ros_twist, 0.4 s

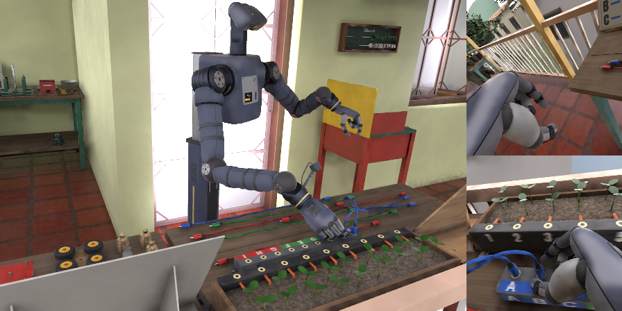R 667 -341 53, 47 53 -71, 77 -64 4, 15, tips 16 26 124, 15 68 125, 6 44 74, -9 40 66, -21 39 59. L 491 302 192, 29 -2 -96, -91 -32 -27, 15, tips 15 -26 124, 15 -67 125, 6 -43 75, -10 -40 66, -21 -39 60. Base. Camera 919 -1349 611, -51 80 -32, 83 55 4

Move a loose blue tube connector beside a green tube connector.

right_twist: {linear: {x: 0.000, y: 0.000, z: 0.000}, angular: {x: 0.00, y: 0.00, z: 0.00}}
right_gripper: {position: 0.015}
right_thumb: {thumb_x: 0.000, thumb_y: 0.000, thumb_z: 0.000}
right_index: {index_x: 0.000, index_y: 0.000, index_z: 0.000}
right_middle: {middle_x: 0.000, middle_y: 0.000, middle_z: 0.000}
right_ring: {ring_x: 0.000, ring_y: 0.000, ring_z: 0.000}
right_little: {little_x: 0.000, little_y: 0.000, little_z: 0.000}
left_twist: {linear: {x: 0.045, y: -0.235, z: -0.054}, angular: {x: 0.36, y: 0.06, z: -0.47}}
left_gripper: {position: 0.015}
left_thumb: {thumb_x: 0.000, thumb_y: 0.000, thumb_z: 0.000}
left_index: {index_x: 0.000, index_y: 0.000, index_z: 0.000}
left_middle: {middle_x: 0.000, middle_y: 0.000, middle_z: 0.000}
left_ring: {ring_x: 0.000, ring_y: 0.000, ring_z: 0.000}
left_little: {little_x: 0.000, little_y: 0.000, little_z: 0.000}
cmd_vel: {linear: {x: 0.000, y: 0.000}, angular: {z: 0.000}}
